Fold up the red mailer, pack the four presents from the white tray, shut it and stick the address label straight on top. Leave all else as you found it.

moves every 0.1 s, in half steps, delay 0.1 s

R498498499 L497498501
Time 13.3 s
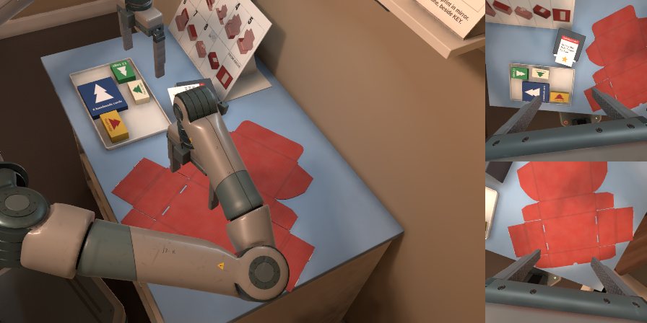C551 R494742424500600500568500427128e526711354 L455722510500600500568500427128e385685546

R498492499 L498492499
R497478501e501484503 L498480499e503484499
R497460501e501464503 L497460498e503466499
R497444501e501450503 L496444499e501450498
R496438499e501446503 L496438499e501444498
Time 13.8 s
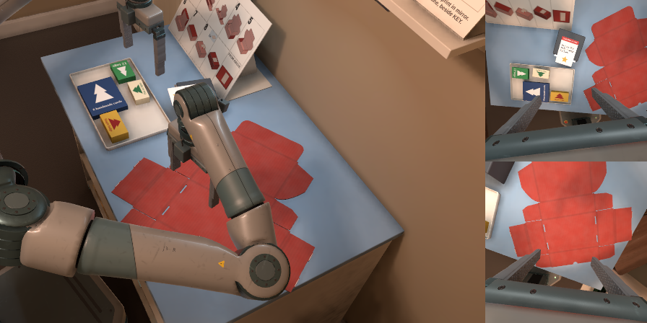C551 R494740424500600500568500427128e526708354 L455720510500600500568500427128e385682545

R497440498e501446503 L497440501e501444498
R497446501e501452503 L497446501e503450499
R498458499e498458499 L498458499e500458500
R497474501e498472499 L498474499
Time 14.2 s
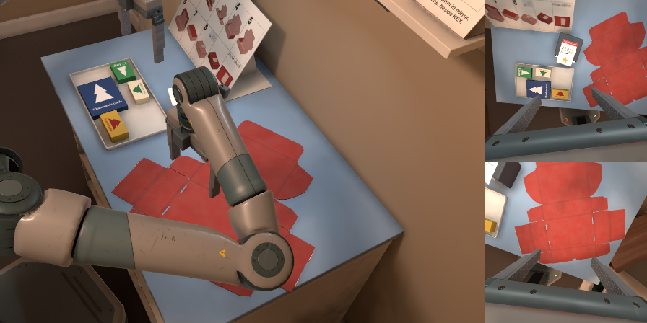C551 R494729424500600500568500427128e526698354 L455709510500600500568500427128e385672545

hold
hold
hold
hold
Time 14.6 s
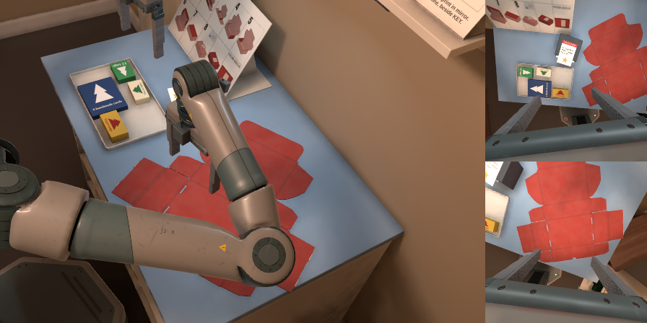C551 R493726424500600500568500427128e526694354 L455706510500600500568500427128e385669545

R498496499
hold
B496494500
B489482499
B481469498
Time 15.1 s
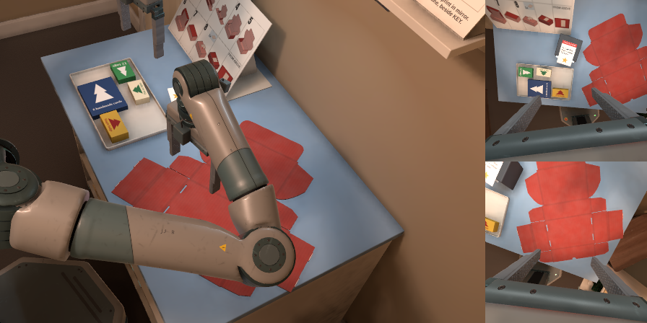C551 R494726424500600500568500427128e526694353 L455706510500600500568500427128e385668545

B475459497
B472454496
B471452496
B473456496
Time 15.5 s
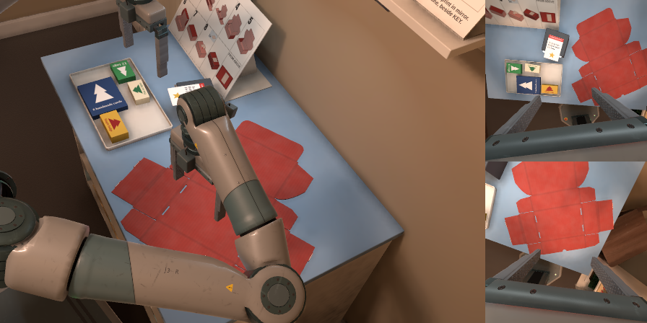C551 R498726402500600500568500426128e529694333 L460706489500600500567500426128e390668526

B477463497
B484474498
B492487499
hold
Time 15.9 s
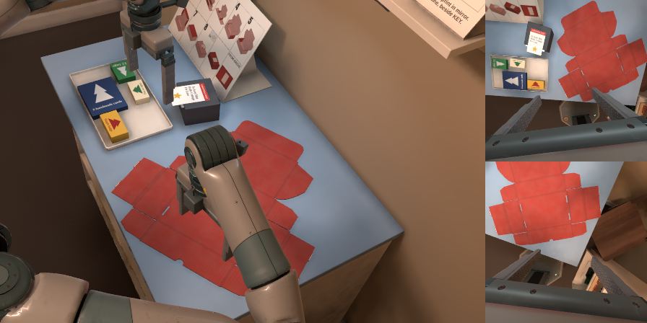C551 R502726382500600500567500426128e532694313 L465706469500600500567501426128e395669507

hold
hold
hold
hold
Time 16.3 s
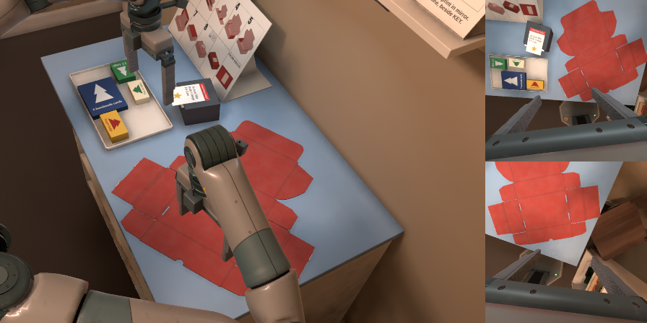C551 R502726383500600499567500426128e533694312 L465706470500600500567500426128e395669506

hold
hold
hold
R523512527502516504460e503484492 L510520463501478498462e513480492
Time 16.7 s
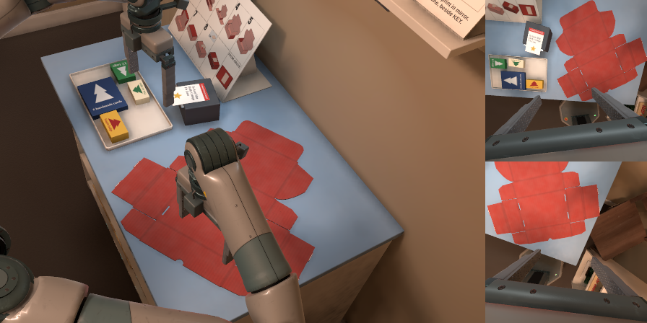C551 R502726382500600500567500426128e533694312 L465706468500600500567500425128e395668506

R552528551505534511460e504466486 L525542423501456498500e529456481
R580540575506550516460e506460492 L536562387501436498500e552442465
R595546585507556519484e503482509 L542572374501426498500e571466454
R601550593507560519500e501508534 L544576368502420497500
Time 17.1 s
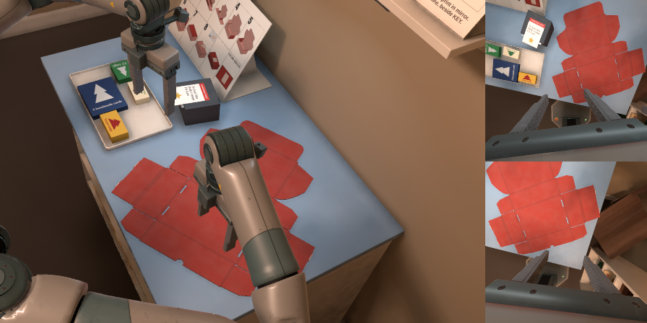C551 R509730389494600502554504416086e533690310 L469712458500600501581500441090e399662503

R601552598506562521500e499526549 L545578367501418496500
R597556600504562519500e497532563 L544578364501420496500
R591562598503562521500 L544578364499420494500
R577576597500560522500 L544582364499420494500
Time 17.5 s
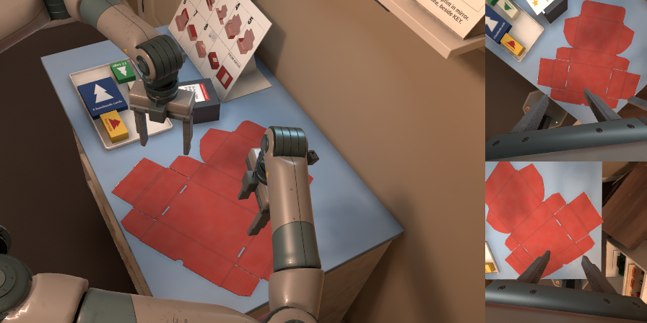C551 R527739405483598508520511403080e533692318 L477726436501600503599500486090e416663492

R558590594499560523500 L546584369500418493500
R522608582496560524500 L546596379500420493500
R489618567496558524500 L549606393500420493500
R465614549495554523500 L550622418500420493500e555592417
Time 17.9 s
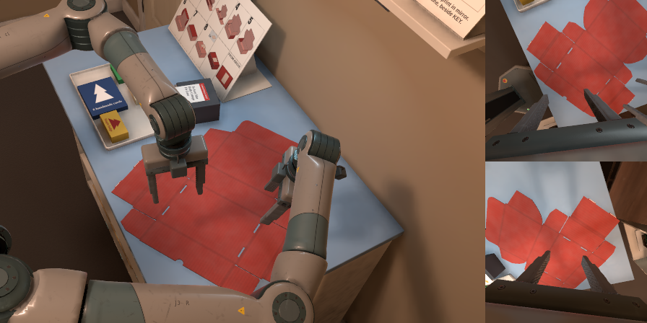C551 R538754421472595514482509402080e531700331 L486741413502600504594497534090e432671476

R455600535494546520500 L549632444500420493500e537608429
R461572522496534514500 L544630469500428493500
R472546517498522511500 L538616487500438493500
R485522509 L528586497499454494500
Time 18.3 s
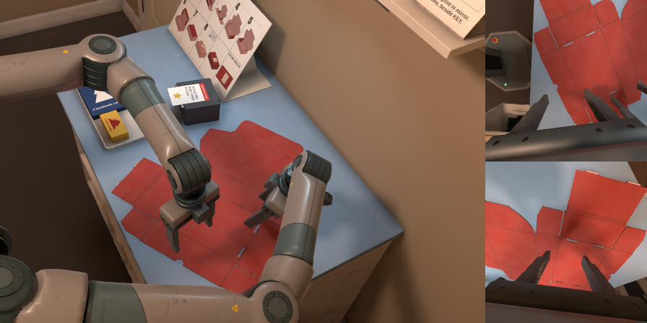C551 R532773428465592519455501411080e527711335 L495763401502600506568495573090e440687463

L518558502499468494500
L508530503
hold
hold
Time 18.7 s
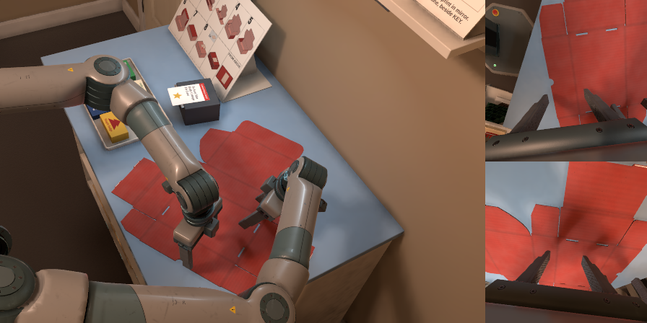C551 R531776429463591521450500413080e526713335 L499775400503600506550494586090e440696459

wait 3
R496496499 L497496501
L496496499
hold
hold
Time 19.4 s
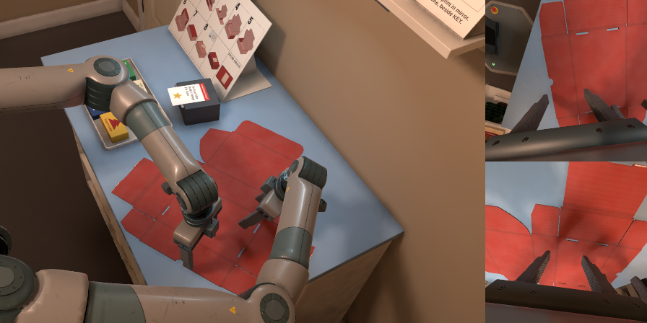C551 R530776429463591521451500413080e527713335 L499776400504600506550493587090e440696459

hold
hold
Re507478504
Re513460502
R498496499e519444503
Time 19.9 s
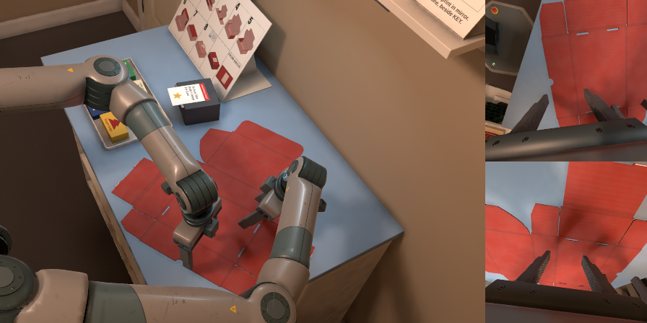C551 R530776429463591521451500413080e527712335 L499776400504600506550493587090e440696459

Re518444505
Re516442508
Re514444512 L497496501
Re511444512
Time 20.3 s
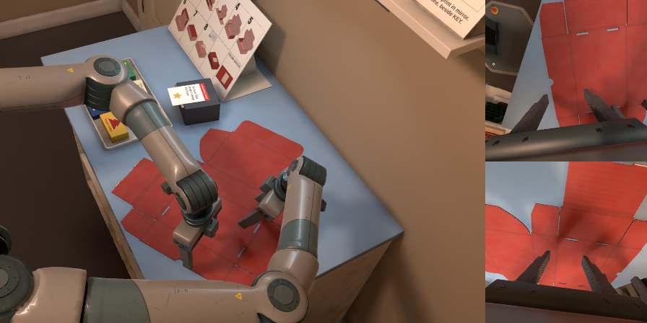C551 R530776429463591521451500413080e530702334 L499776400504600506550493587090e440696459

Re510442514
R497496501e508444517
Re506446521
Re504448527
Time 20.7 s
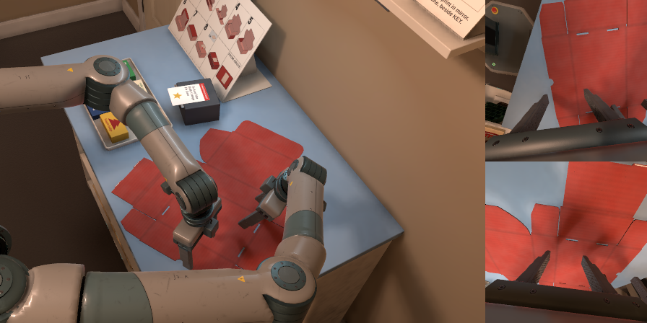C551 R530776429463591521450500413080e532692336 L499776400504600506550493587090e440696459

Re502448523
Re500448529
Re498452528
Re496452531
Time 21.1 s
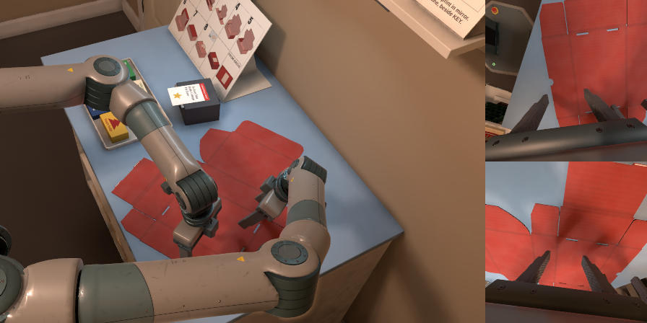C551 R530776429463591521450500413080e533682339 L499775401504600506550493587090e440696459

Re495454533
Re495462530 Le501498498
hold
hold
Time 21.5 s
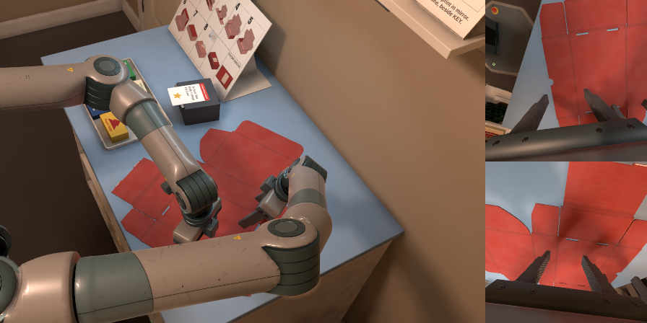C551 R530775429463591521451500413080e532673344 L499776401504600506550493587090e440696459

hold
hold
R495526497 L497530501
R495552497 L496558499
R493562496 L494564501
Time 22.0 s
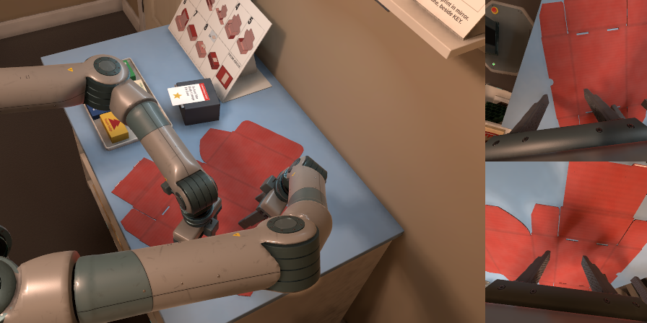C551 R530776429463591521450500413080e532672344 L499776400504600506550493587090e440696459

R496550499 L498544503
R498534499 L502520511
R497530498 L508508517
R497532498 L511506524
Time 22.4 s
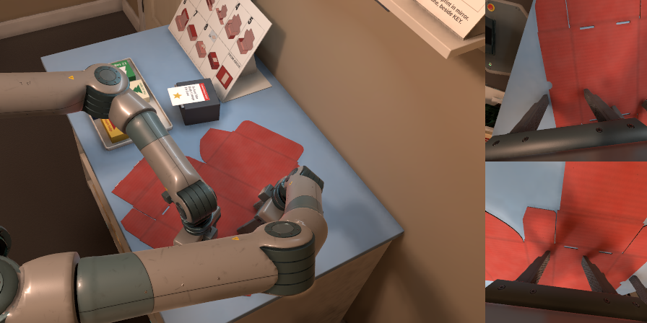C551 R530784429463590521451500413080e532678346 L499785401503600506550493587090e439701458

L515504529
L512498525
L508494520
L508488517
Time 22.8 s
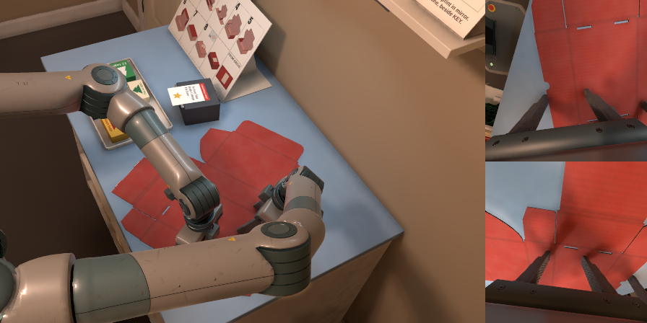C551 R530784429463590521450500413080e532679347 L499785402503600504550495586093e439701459

L509484515
L509480515
L509478515
L509472515
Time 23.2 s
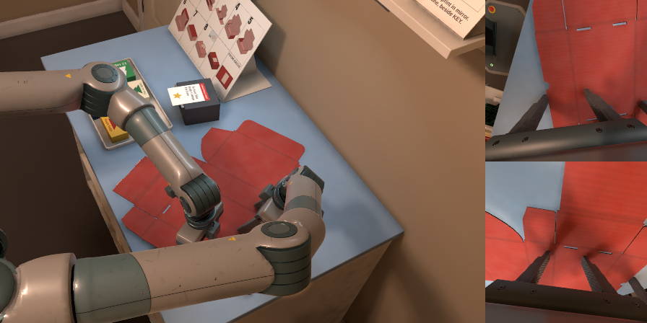C551 R530784429463590521450500414080e532679347 L500783403502600504550495586093e439700459

L509468518
L513462520
L514458526
L512460525
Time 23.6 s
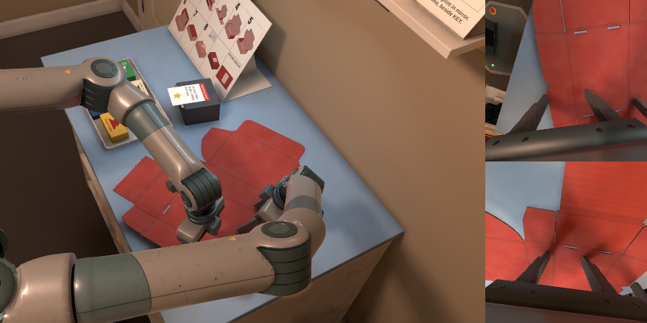C551 R531784429463590521450500414080e532679347 L501779405503600505550494586090e439697460

L512464522
L513470523
L509480516
L488496482504500498500
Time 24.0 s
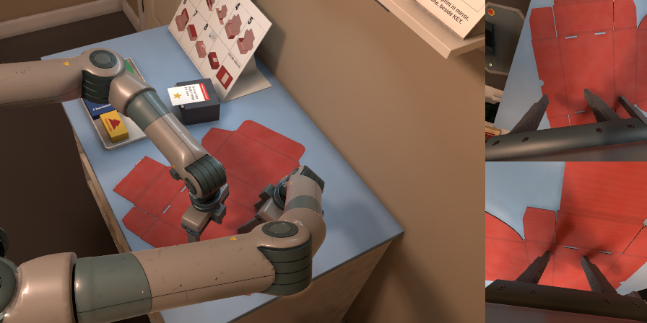C551 R531784429463590521450500414080e532679346 L503773408504600506550493587090e439693462

L469514449507500497500
L467544442511500495500
L478564461511500495500
L496554495
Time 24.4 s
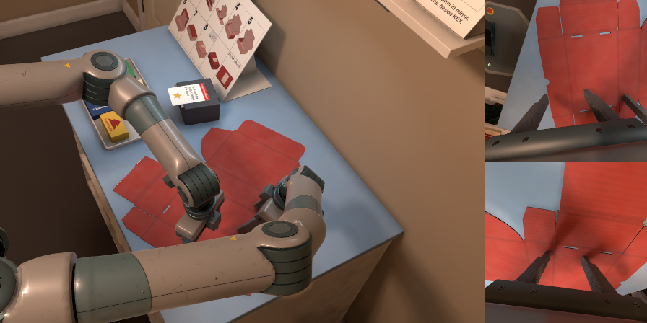C551 R531784429463590521450500414080e532679346 L500774403505599509549489586090e440694460

L512522525501500498503
L517486535
L517460533494500501482
L516450530492500504500
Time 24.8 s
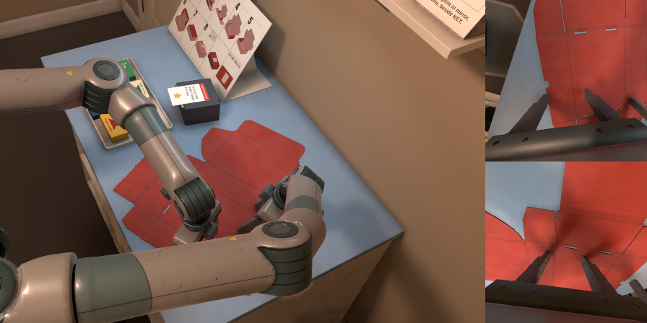C551 R531784429463590521450500414080e532679346 L500780404507599512549486586093e440697459

L516452527488500507460
L511476519485500509465
R494530494 L504500508482500509460
R494524494 L499512502487500508460
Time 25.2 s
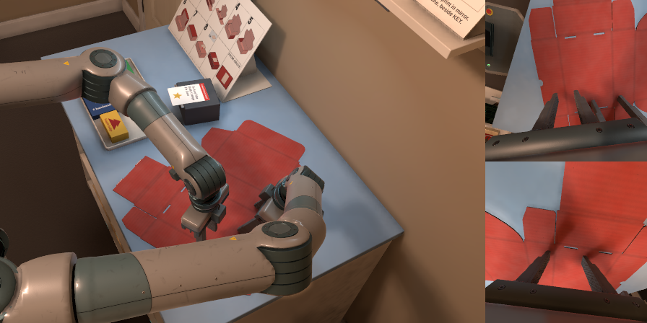C551 R531784429463590521450500414080e532679346 L503772409504600506550493586040e439693462

R494518494 L498510499
hold
hold
hold
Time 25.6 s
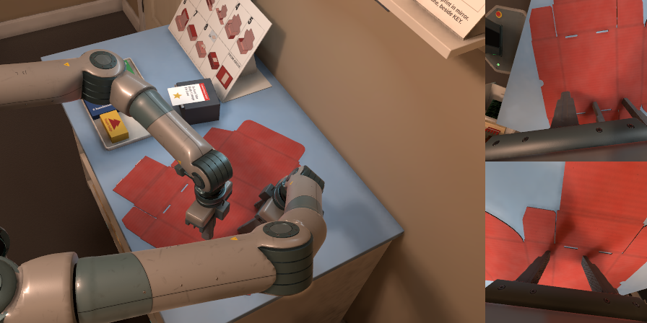C551 R531784429463590521450500414080e532679346 L503774409500600500550500587000e438695463

L488506485502500497540
L479512470506500494540
L473516458509502494540
L473520461511502495540
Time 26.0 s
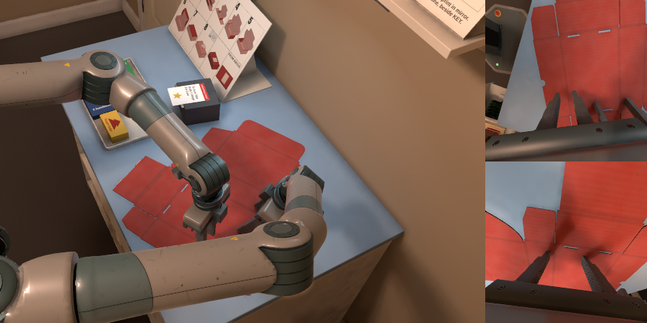C551 R531784429463590521450500414080e532678346 L502775408501600501550499587030e439695462

R493524496 L482538473507502497535
R493530496 L489552488
L497552498
R494532494 L499538504
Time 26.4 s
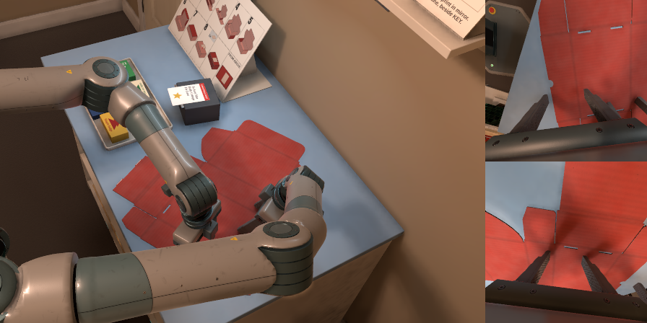C551 R531784429463590521450500414080e532679346 L498781401504600506551493586090e440698459

L507522512
L510510518
L512506522
L514504526
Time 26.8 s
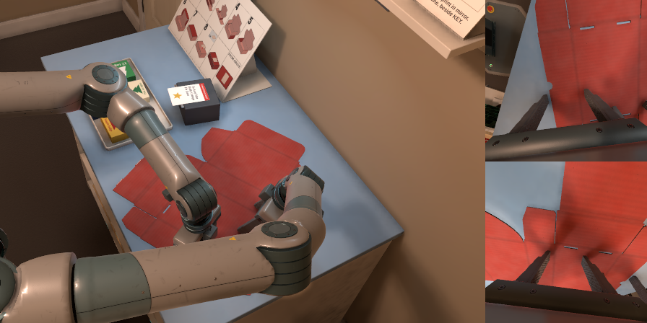C551 R531784429463590521450500414080e532679346 L498785402503600505551494586091e439701459

L512504522
hold
hold
L510502518505498496500
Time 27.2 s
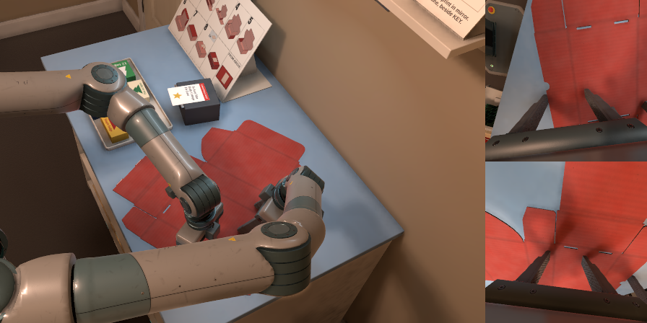C551 R531784429463590522450500414080e532679346 L499785403502600504551496586093e439701459

L510500521
L510496521
L510492521505498496507
L511488519
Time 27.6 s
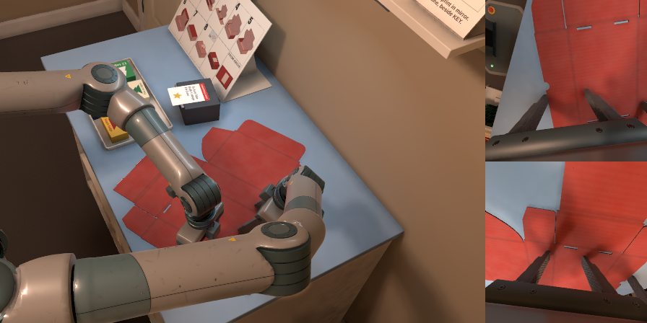C551 R531784430463590522449500414079e532679347 L500785404502600504551496586093e439701459

L509486518
R491532492 L509484518
L511480519
L511474519
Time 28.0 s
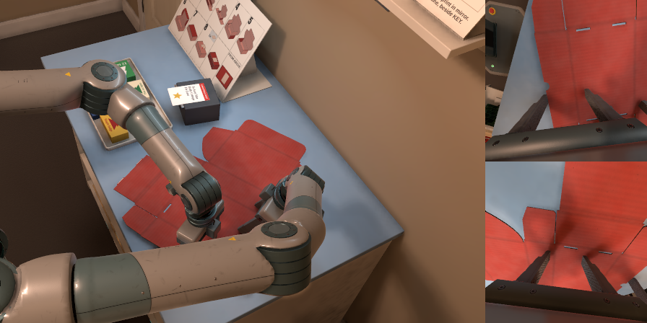C551 R531784430463590522449500414079e532679347 L500783404502600504551496586094e439700460

L512468522
L513462523
L516458527
L518460531
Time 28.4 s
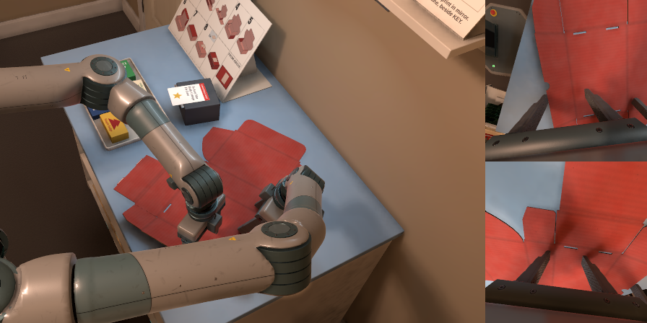C551 R531784430463590522449500414079e532679347 L500778405502600504551496586093e439697461

L517464535
L512472525
L510478521
L508488513
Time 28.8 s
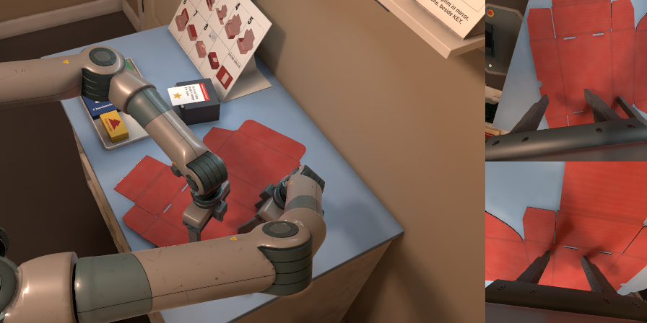C551 R531784430463590522449500414079e532679346 L503772410504600506550493586090e439693463

hold
L501498503
hold
hold
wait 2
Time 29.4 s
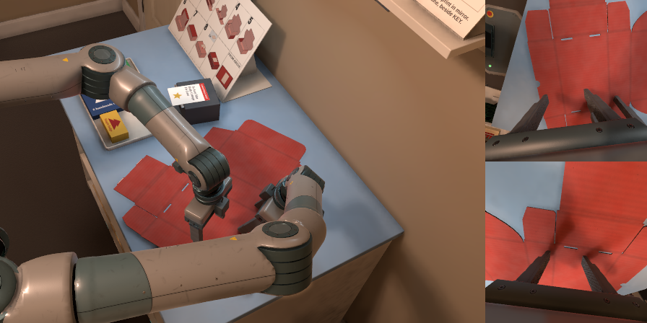C551 R531784430463590522449500414079e532679346 L504771412504600506550493586090e439691463

L502502501
hold
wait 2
L477512463508500496500
L459526432514502493500
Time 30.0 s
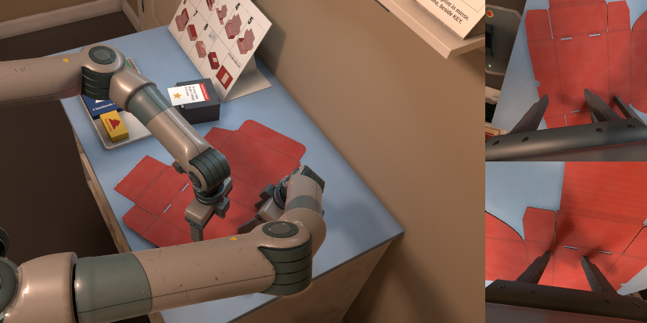C551 R531784430463590522449500414079e532679346 L504771412504600506550493586090e439692463

L459550432519502489500
L477562463519500489500
L492558490
L501542503
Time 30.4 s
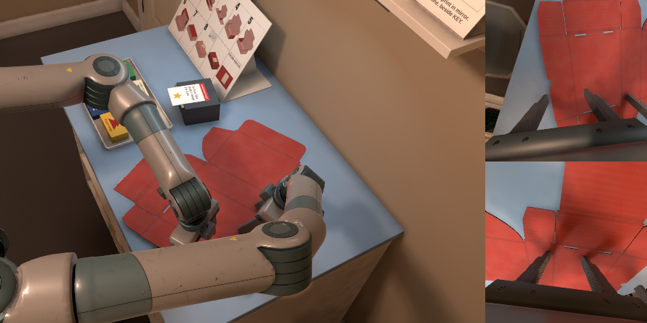C551 R531784430463590522449500414079e532679346 L499778402509598516550482585090e442695457

L507522512
L509508518
L513502523
L514500526
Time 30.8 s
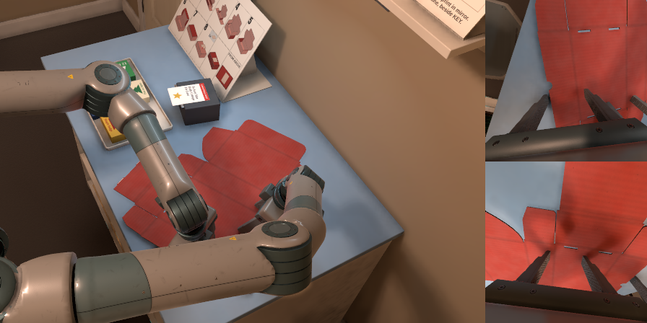C551 R531784430463590522449500414079e532679347 L499783402510598517550480584091e441697456

L510494521
L510490521
L510482521
L510478521
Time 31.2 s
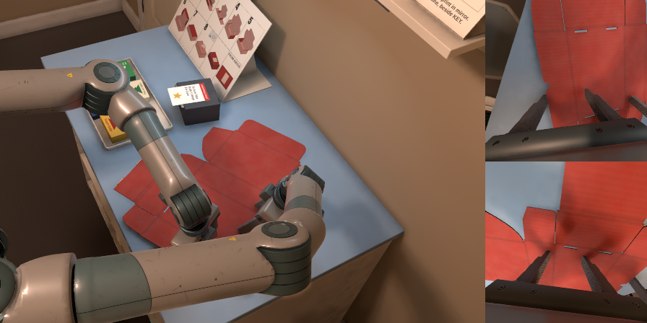C551 R531784430463590522449500414079e532679347 L500782404509598516551482584093e441697457

L512474525505498496507
L514472526
L515470529
L516470530505500496490
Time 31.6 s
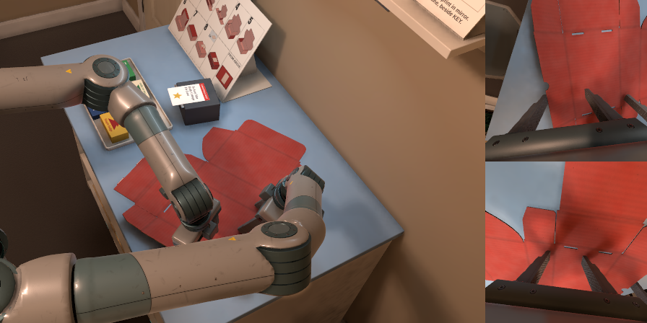C551 R531784430463590522449500414079e532679347 L500778405509598515551482584094e441694458

L517472533502500497500
L521476538498498499486
L517484535492498504500
L513494528485498509465
